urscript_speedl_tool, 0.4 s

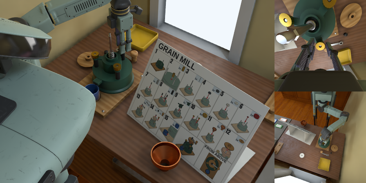R -62 855 1044, 0 100 -1, -53 0 85, 36. Base. Camera 1004, 0 73 68, 100 1 0

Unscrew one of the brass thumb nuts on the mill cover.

speedl(in_tool([0.001, 0.001, 0.000, 0.00, -0.02, 2.24]), a=5)
rq_move(179)
set_base([0.000, 0.000, 0.000])
